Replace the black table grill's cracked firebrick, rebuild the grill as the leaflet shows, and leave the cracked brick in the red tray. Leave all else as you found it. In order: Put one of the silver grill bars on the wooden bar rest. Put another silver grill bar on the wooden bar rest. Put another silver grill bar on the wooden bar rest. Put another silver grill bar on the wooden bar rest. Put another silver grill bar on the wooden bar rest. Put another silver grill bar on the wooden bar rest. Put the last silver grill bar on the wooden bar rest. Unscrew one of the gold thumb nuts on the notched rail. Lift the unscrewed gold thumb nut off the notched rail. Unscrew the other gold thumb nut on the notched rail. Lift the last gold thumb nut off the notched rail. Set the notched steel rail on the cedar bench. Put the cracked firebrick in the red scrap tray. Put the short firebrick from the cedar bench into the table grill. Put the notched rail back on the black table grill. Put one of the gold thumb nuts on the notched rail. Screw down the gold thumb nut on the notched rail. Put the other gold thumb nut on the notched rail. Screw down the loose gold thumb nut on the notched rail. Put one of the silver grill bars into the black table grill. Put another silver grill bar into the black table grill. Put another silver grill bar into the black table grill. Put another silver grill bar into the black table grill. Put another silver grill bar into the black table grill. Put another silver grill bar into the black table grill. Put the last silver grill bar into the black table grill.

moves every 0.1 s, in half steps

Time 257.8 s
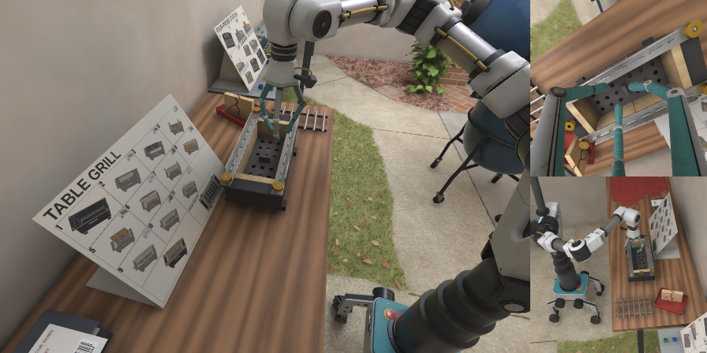C545 R512608405501600499405500468041t500473699i523513699m477514700e596538442

R504498584501366503500
R505500582502368501500
R503500582500368500500e518530521
R502500584500368500500e517522517
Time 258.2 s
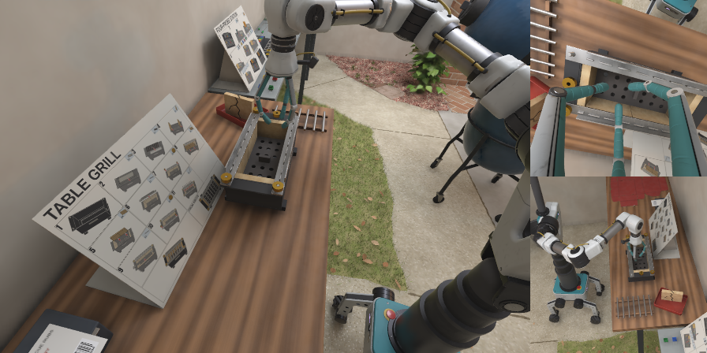C545 R512608420500600499455499411041t500473699i523513699m477514700e600544447

R503496582500366500500
R504498584502368501500
R504500591501374503500
R506506596502388501500e514522514
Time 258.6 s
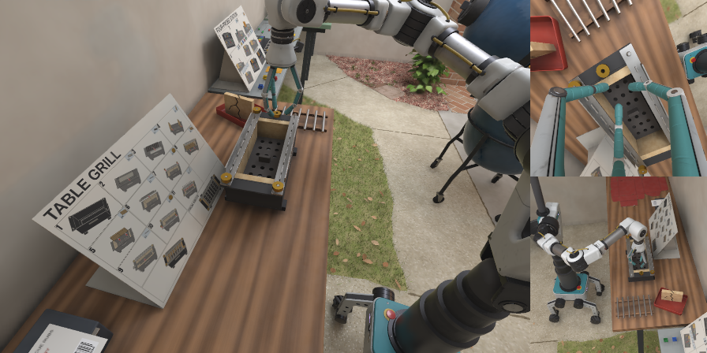C545 R513608435501600499530499405041t500473699i523513699m477514700e603548450

R505516580500420500500
R504528554502454501500
R501526526
R500514511
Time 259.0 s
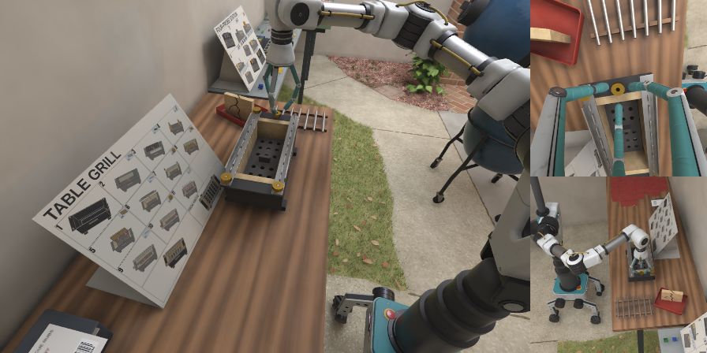C545 R513612447501600499562499421041t500473699i523513699m477514700e604550452

hold
R503498497500500500500
R501498496
hold
hold
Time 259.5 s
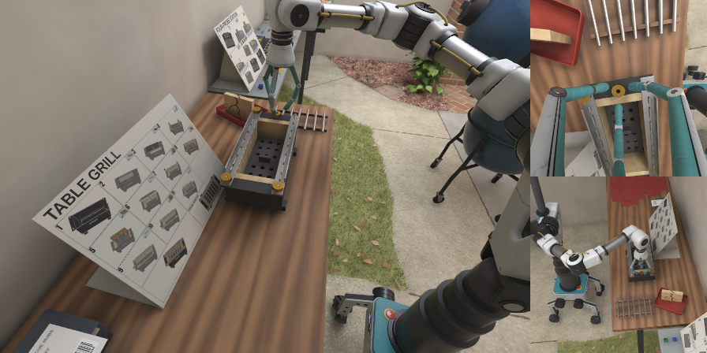C545 R513613447500600499562499422041t500473699i523513699m477514700e605551452

hold
hold
R501508496
R501518496
R501526496
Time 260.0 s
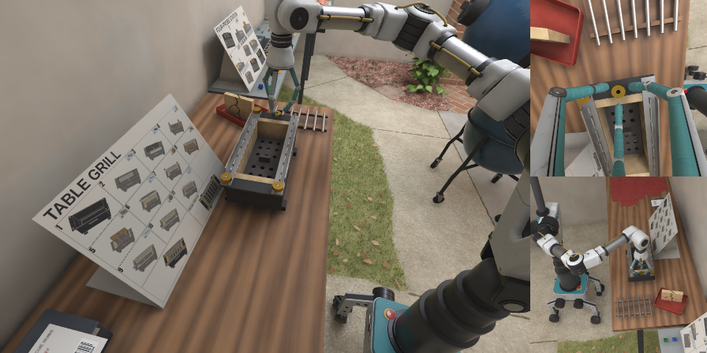C545 R513615447500600499562499422041t500473699i523513699m477514700e604552452

R501524496
hold
R501506496
hold
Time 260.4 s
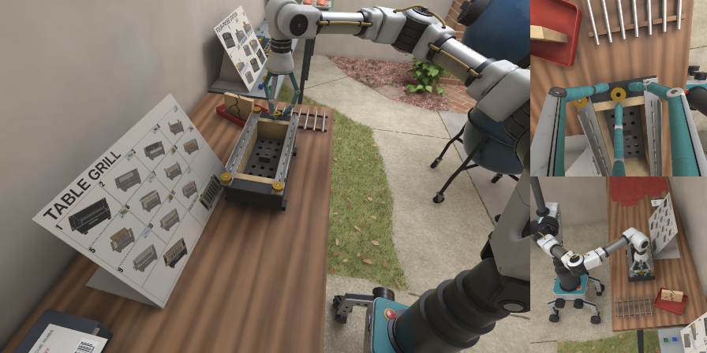C545 R513618447500600499562499422041t500473699i523513699m477514700e605553452

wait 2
Rt500502500i498499500m502498500
Rt500504500i496498500m504497500
Rt500504500m504497500
Rt500504500i496498500m505498500
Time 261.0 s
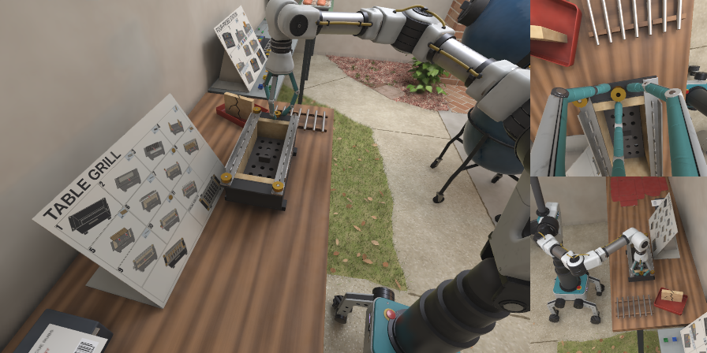C545 R513618447500600499562499422033t500477699i520511699m480511700e605553452

Rt500504500i496498500m505498500
Rt500504500i496498500m504498500
Rt500504500i496498500m504497500
Rt500500501i496498500m500499500
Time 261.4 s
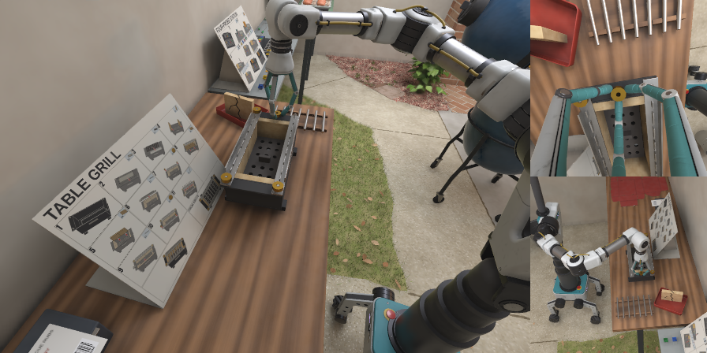C545 R513618447500600499562499422024t500481700i516509700m484509700e605553452

Rt500504499i495497498m506496498
Rt500515495i482489493m519489492
Rt500521492i477486490m526486489
Rm524486489
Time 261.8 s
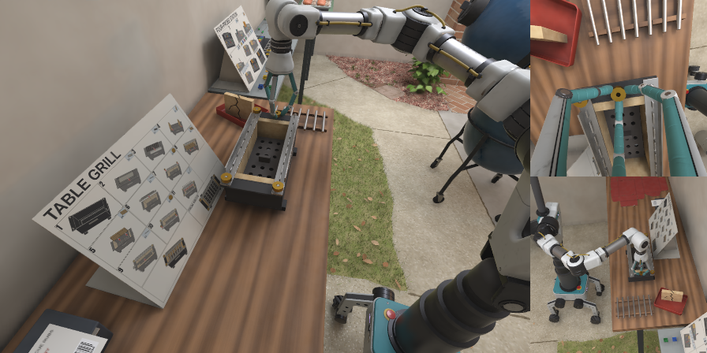C545 R513618447500600499562499422020t500483699i514509699m487509699e605553452

Rt500518493i478486490m523486490
Ri478485490m522485490
Rt500517494
hold
R501494498
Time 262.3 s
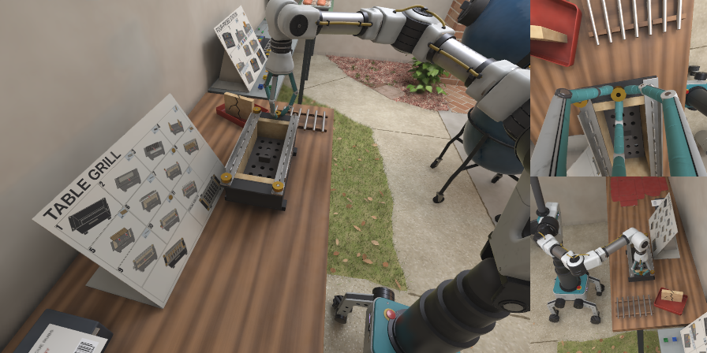C545 R513618447500600499562499422020t500483698i514509699m487509699e605553452

R503474499500492500500
R506454496500480500500
R522446493500446500500e512484502
R542454489500412500500e529490513
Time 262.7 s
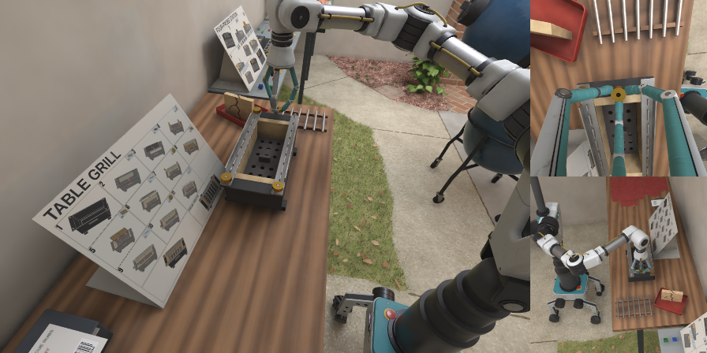C545 R514613447501600499571499430020t500483698i514509699m486509699e605551452

R562468488500388500500e551498523
R570486487500382500500t500519494i477483489m524484489e560510528
R564504487500402500500t500521493i474481487m527482487e556518526
R551516488498430499500t500524491i470480485m530480485e542516519
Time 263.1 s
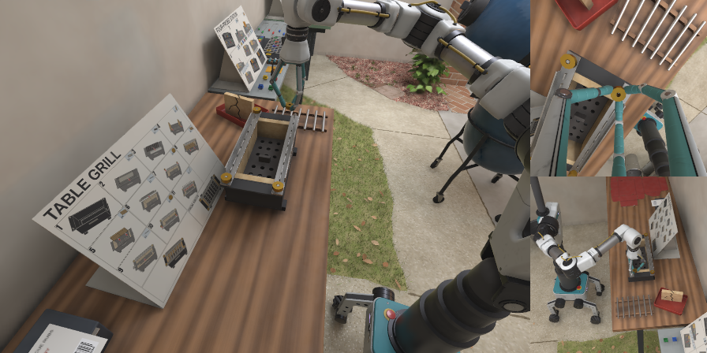C545 R524610445500600500599500486020t500483698i514509699m487509699e614552456

R531516492498462499500t500526490i469479484m531479484e528514512
R515510495t500518494i478484490m522484490
Ri479485490m521485490
hold
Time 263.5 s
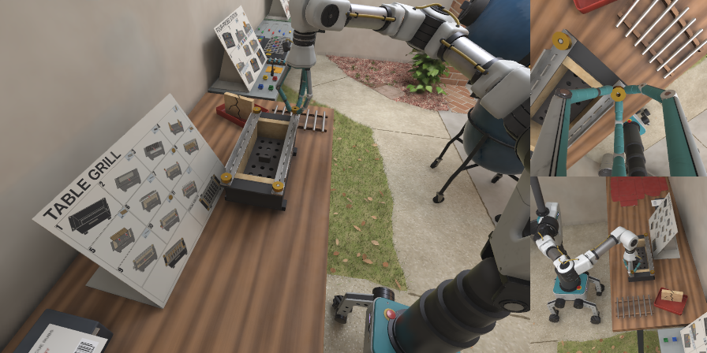C545 R528612445500600499600500503020t500483698i514509699m487508699e618553458

hold
R503498497500486500500
R503500497500474500500
R504500495500466500500
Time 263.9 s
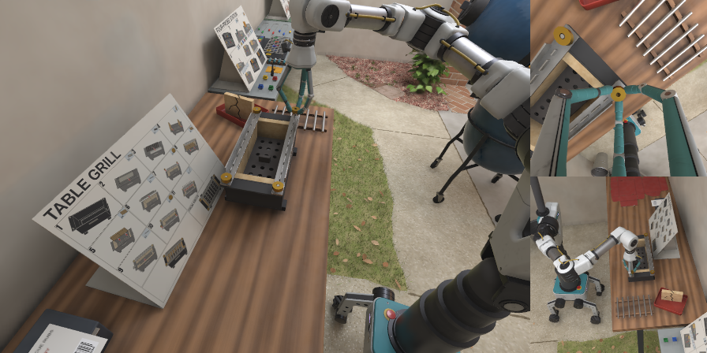C545 R528613445501600499599499512020t500483698i514509699m487508699e618554458

R504500495500466500500
R502504494500474500500
R501510496
R501512496
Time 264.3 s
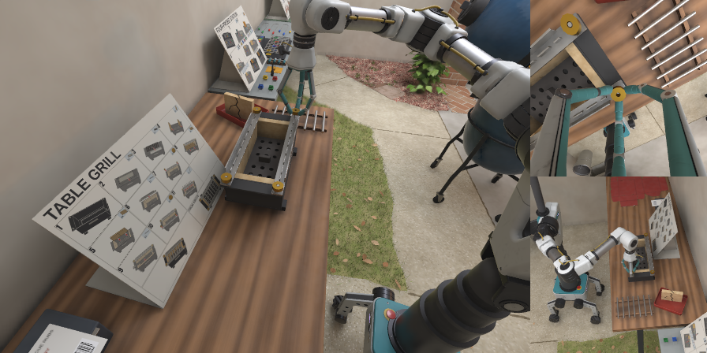C545 R528614444501600499597499525020t500483698i514509699m487508699e618555458

R503512499
R503510497
R501506496i479484490m521484490
hold
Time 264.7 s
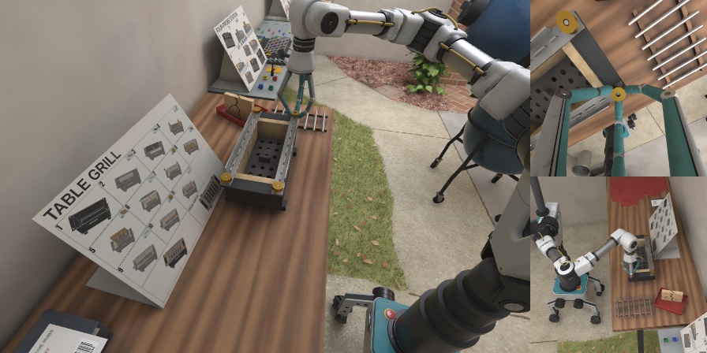C545 R528616444501600499597499525020t500482698i514508699m487508699e618556458

R501496496502504501500t500519493i477483489m522483489
R501496496502524501500t500518494i479484490m521484490
R501496496502550501500e500498500
R499496496500588500500
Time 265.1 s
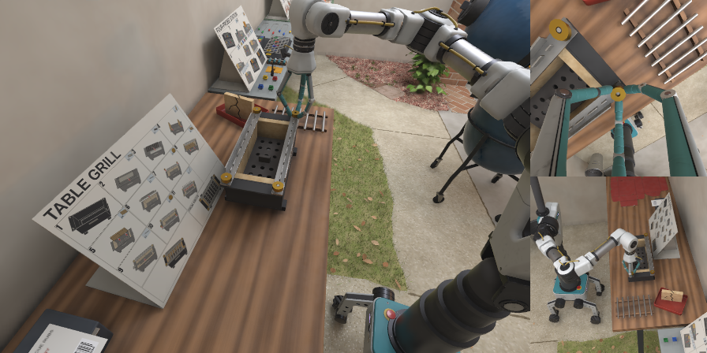C545 R528616444501600500600499508020t500482698i514508699m487508699e618556458

R499496496500618500500e502490501
R499496497500638500500
R499496497502646501500
R499496497502650501500t500521493i475483488m523481488e500494500
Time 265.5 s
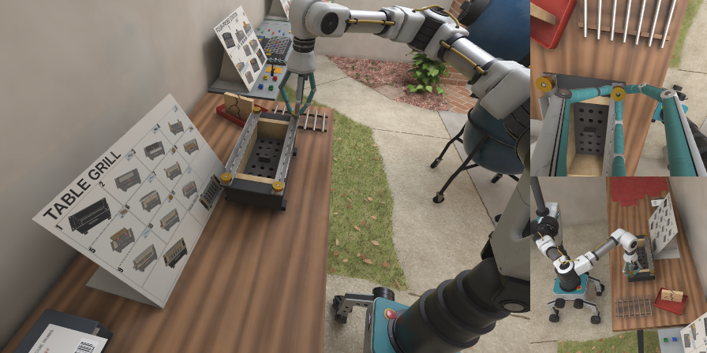C545 R528616444501600499582499443020t500482698i514508699m487508699e618554458

R499496497502650501500t500524492i472481486m527479486
R499496497500650500500t500526490i469479483m530478484e499490497
R501496498500650500500
R500496500500650500500i469479484m529478484e501490498
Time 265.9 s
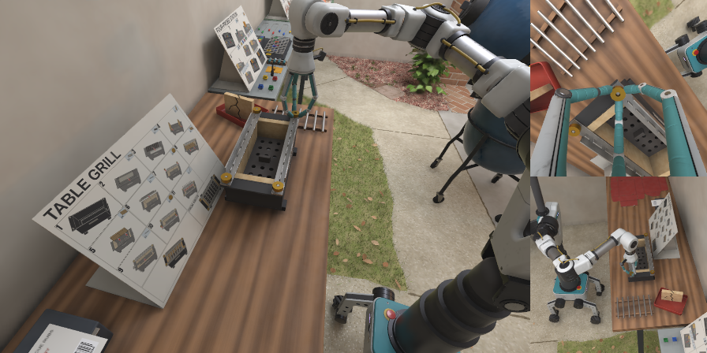C545 R528616444500600499498499400020t500482698i514508699m487508699e619553458

R500496500501650498500
R500496500501650498500
R503496499501650498500e503494499
R503496499502650501500
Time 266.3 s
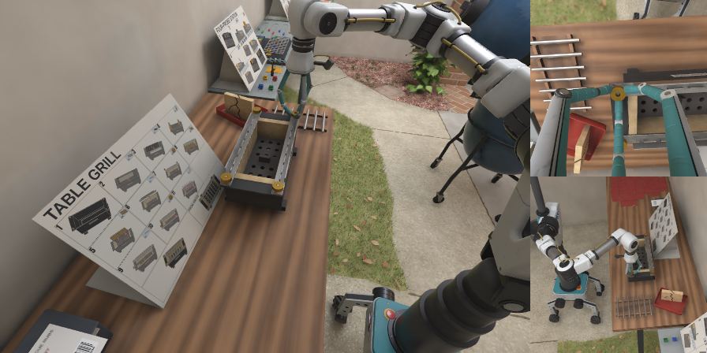C545 R528616444500600499429500429020t500482698i514508699m487508699e618551458

R503496499503650499500e505488498
R503496499501650498500
R503496499500650500500
R505496498500650500500i470479484m529477484e504490499
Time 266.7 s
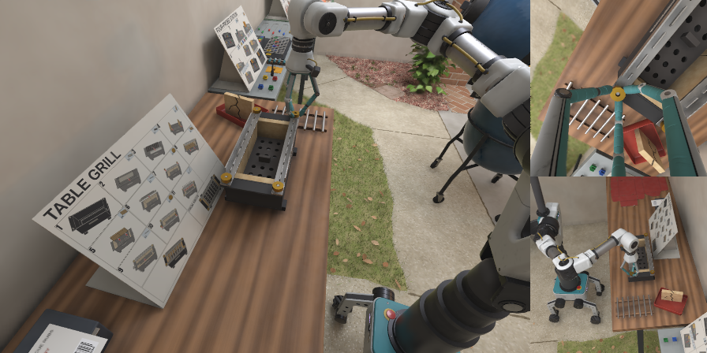C545 R528616445500600499402500520020t500482698i514508699m487508699e619549457

R505496498502650501500
R503496497501650498500
R503496497501650498500e499492497
R504496495500650500500
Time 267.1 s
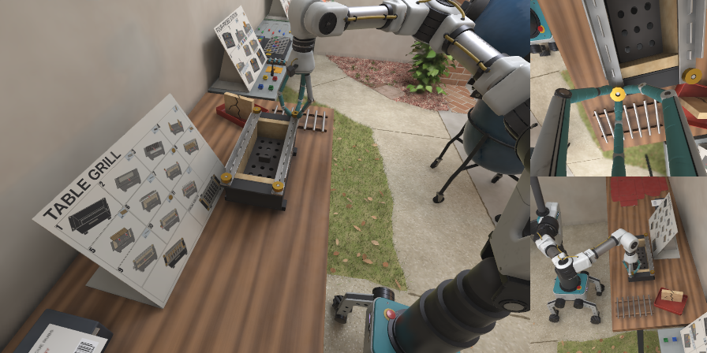C545 R528616445501600499453501588020t500482698i514508698m487508699e619548457

R504496495502650501500e503484497
R504496495502650501500
R502496494501650498500
R502496494500650500500e499490497
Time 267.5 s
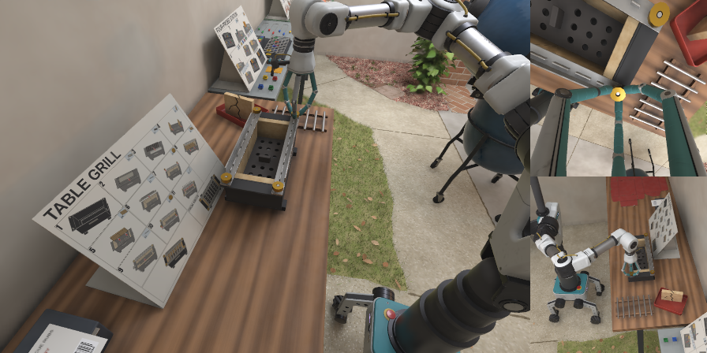C545 R528616445501600500538500592020t500482698i514508698m487508699e620545457

R502496494500642500500m528476484
R502496494502602501500
hold
R499496496
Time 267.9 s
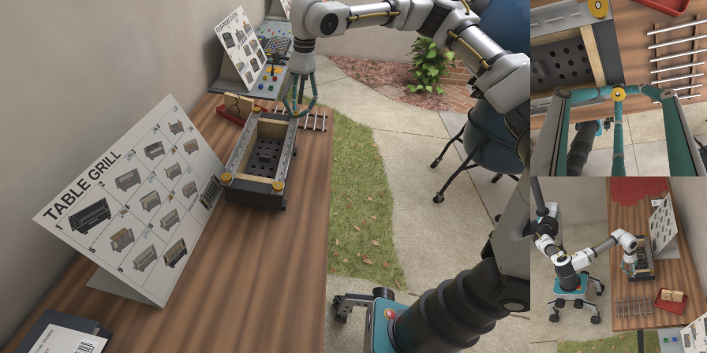C545 R529616445500600500581500559020t500482698i514508698m487507699e620544456

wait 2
R499496496500500500500
Rt500513496i485488494m515488494
R499496496500502500500t500499500i500500501m500500501
R499494496500504500500i501500500m499500500
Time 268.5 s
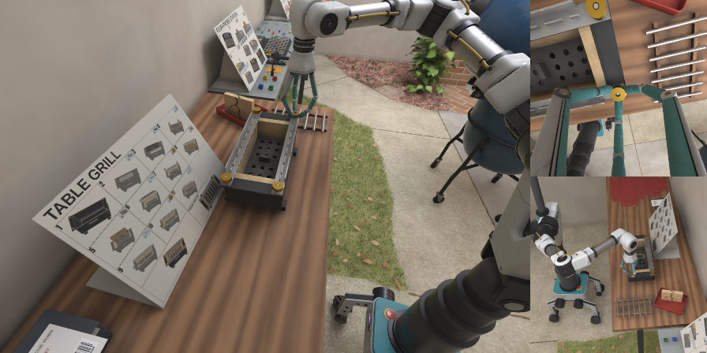C545 R528616445501600500582500558023t500481699i515509700m485509700e620544456

R501492496t500499500i501500499m499500499
R501488496500498500500t500498500i501500499m499500499
R499480497500492500500t500497500i501500500m498500500
R499476497500462500500t500497500i503501500m497501500
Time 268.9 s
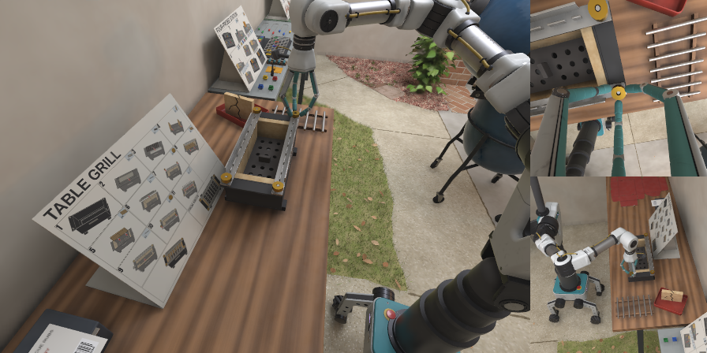C545 R528614444501600500581500559028t500478699i517510699m483509699e619543456

R499478497500418500500t500499500i502501500e496500499
R501484496500380500500t500499500i503502500m496502500e499508502
R503490497499358502500i502502500m497502500e501512504
R503494497497352501500t500499500i502501500e501514504
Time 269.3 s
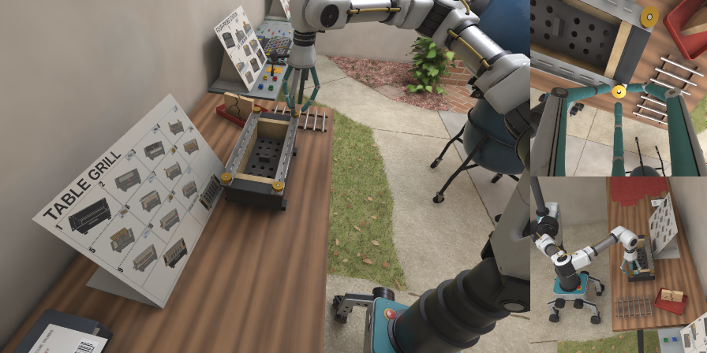C545 R528612444500600500525500597034t500477699i520512699m479512699e619544456

R503498499498350499500
R501496498500348500500t500499500
R501498498500348500500t500499500e499516504
R501498496499348502500t500499500
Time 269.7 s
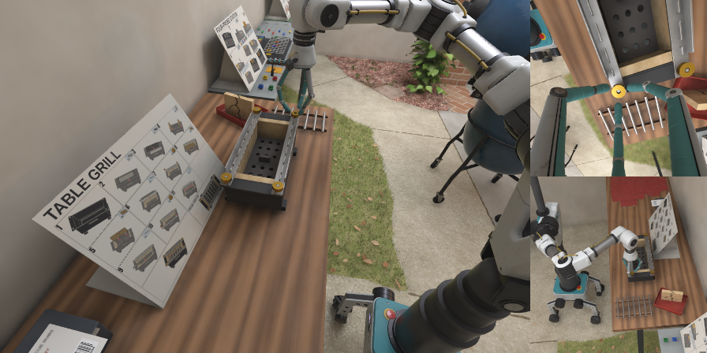C545 R528612445501600500441501581036t500475699i521512699m479512699e619546457

R501496496499348502500t500500501
R501498496500348500500e497516503
R503498499500348500500
R503498499500350500500e497508501
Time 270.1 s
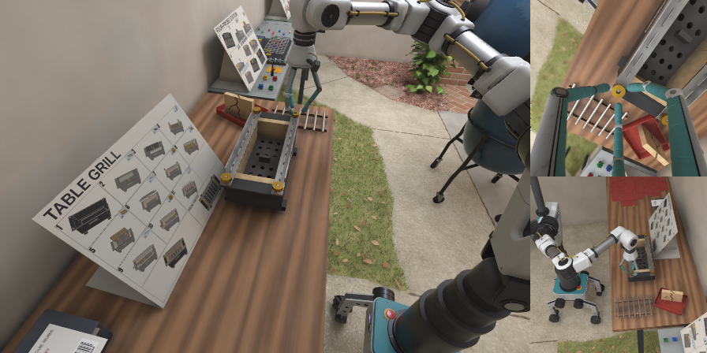C545 R528612444500600500400500505036t500475700i521512699m479512699e619548457

R503498499500350500500
R501496498500348500500
R501496496500348500500e499510502
R501496496500348500500
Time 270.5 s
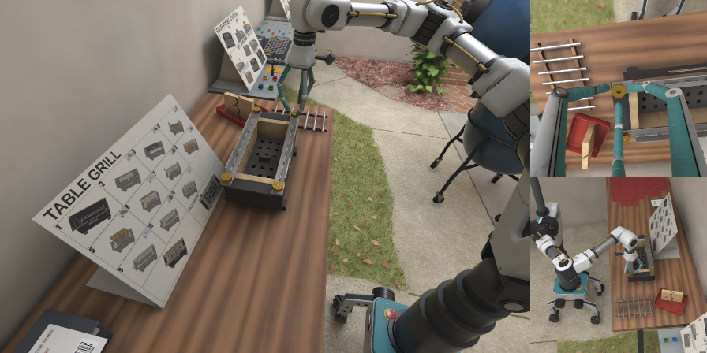C545 R528612445500600500425500434036t500475700i521512699m479512699e619550457

R501496496500348500500
R501498496500348500500e497510501
R501498498500350500500
R501498498500350500500
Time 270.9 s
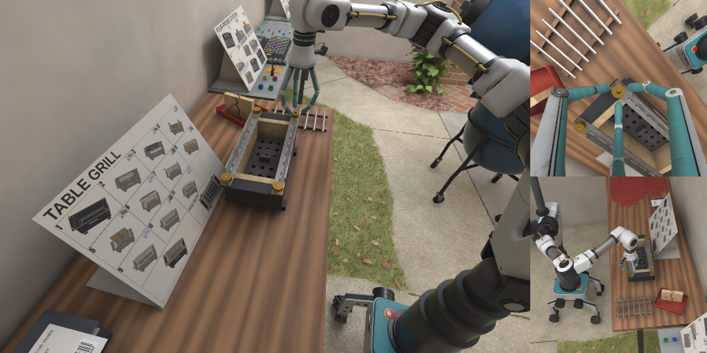C545 R528612445500600500515500401036t500475700i521512699m479512699e618551458

R501496496499348502500e501512503
R501498496498348499500
R501496496500348500500
R501500496500348500500e501512504
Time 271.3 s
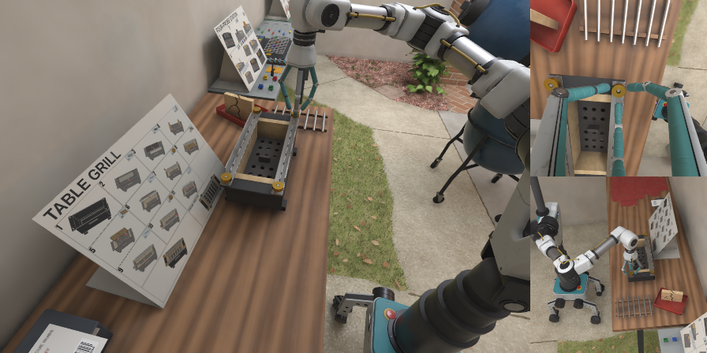C545 R528612444501600500586499449036t500475700i521512699m479512699e618553458

R501508496499348502500
R503514497499372502500
R503520497500412500500
R501518498500452500500
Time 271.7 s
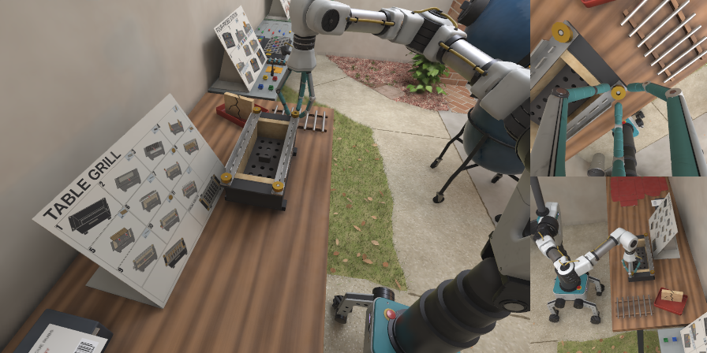C545 R528615444500600500599500515036t500475700i521512699m479512699e618556458

R499510497500478500500
hold
hold
hold
R503496497500502500500t500503500i498499501m502499501
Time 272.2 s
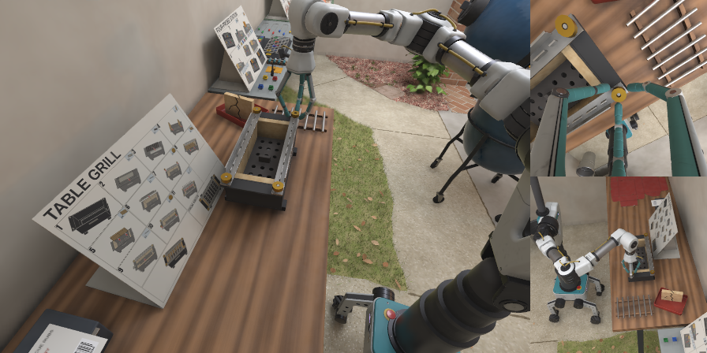C545 R528616444500600500598500522036t500475700i521512699m479512699e618557458

R503496497500506500500t500506500i497498501m504498501
R503496497500508500500i496498500m505498500
R501496496500512500500t500506500i495497500m506497500
R501498498500518500500t500501500i495497500m506497500e498496499
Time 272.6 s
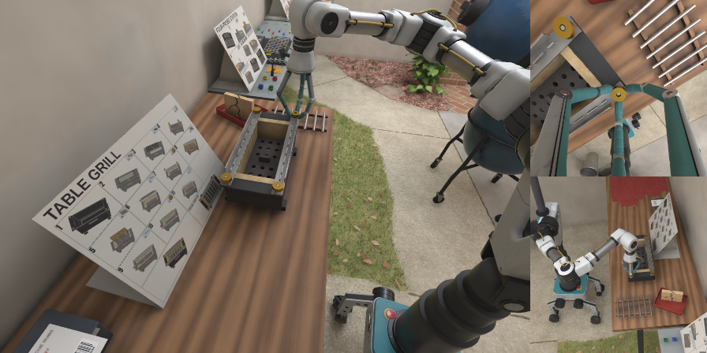C545 R528616444500600499598500518025t500481700i517510700m484509700e618557459

R501498498500532500500i499500500m505497500
R501498498502566501500t500508498i492496497m507495497
R501498496502602501500t500518494i480490492m519488491e500496500
R501498496502626501500t500522492i474487489m524484488
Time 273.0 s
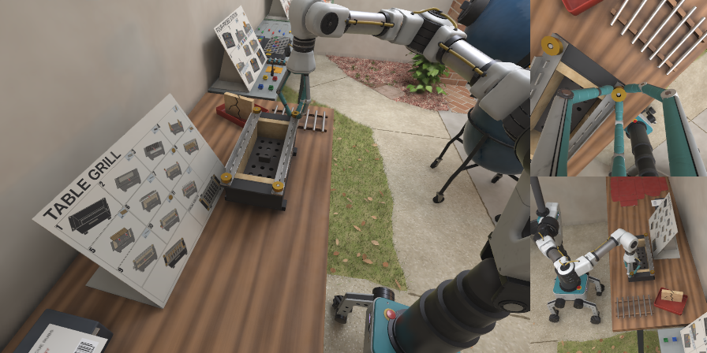C545 R528616444500600500599500484021t500483700i516508699m486509700e618556458

R501496496500636500500t500520492e501490498
R503496497500638500500t500519493i474489490m523483489
R503496497500640500500m523482489
R501496496501640498500e498496499
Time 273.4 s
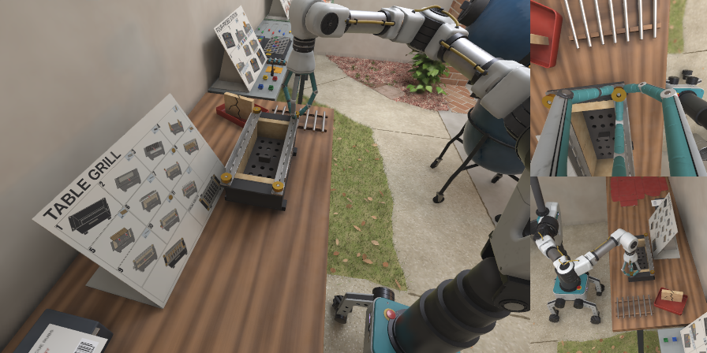C545 R528616445500600499557500418020t500484699i515507699m486509700e619554458

R501496496501640498500
R501496496501640498500
R501496496502640501500i474490490
R501496496502640501500i474491490
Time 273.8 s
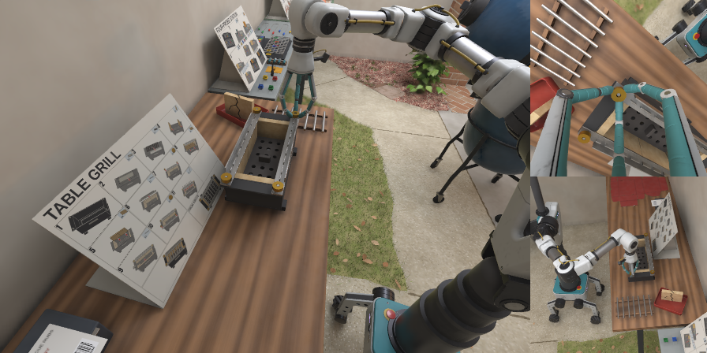C545 R528616445501600499489499401020t500484699i515507699m486509700e619554458

R501496496502640501500t500521492i471489487m527480486
R501496496500640500500t500519494i474490490m524482489
R501496496500640500500e500476494
R501496498501640498500t500520493i473490489m526481487
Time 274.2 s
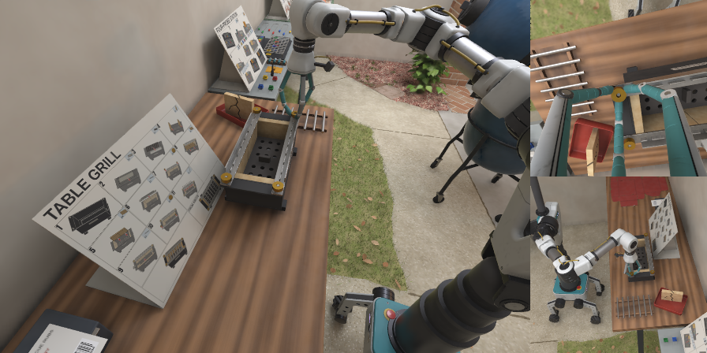C545 R528616444500600500414500448020t500484699i515508699m486509700e619553458

R501496498501640498500t500519493i474491490m524482488
R501496498500640500500e501490498
R501496498500640500500
R501496498502640501500t500520493i473489489m526482487
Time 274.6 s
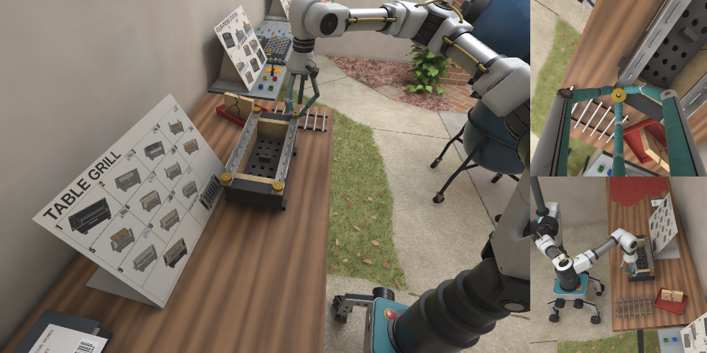C545 R528616444501600500402501517020t500484699i515508699m485509700e619550458

R501496498500640500500t500523492i470487487m530480485e501490498
R501496498500640500500t500525490i467486485m533478482
R503496499500640500500t500527489i465485484m535477481
R503496499503640499500t500523491i469487486m531479484e499492497
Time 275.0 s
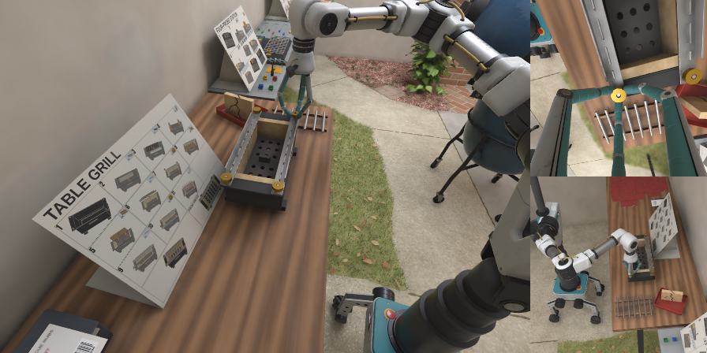C545 R528616444500600499454501589020t500484699i514508699m485509700e619548457

R503496499503642499500t500525491i467486485m532478483
R503496499500642500500t500526490i465485484m534477482e501490498
R503496497500640500500m535477481
R503496497500640500500m534477482
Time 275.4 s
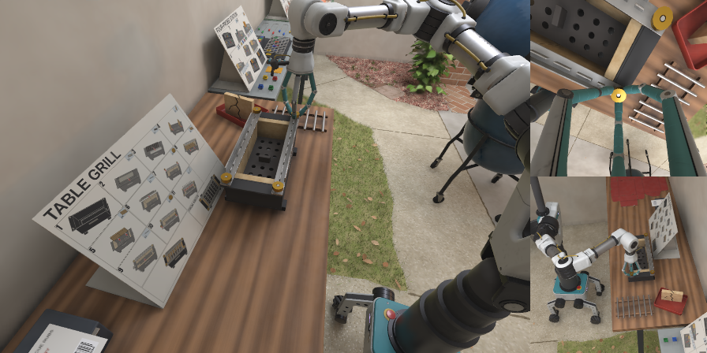C545 R528616444500600499534501594020t500484699i514508699m485508700e619547457

R503496497501632498500e499486496
R503496497502594501500
R503496497502550501500
hold
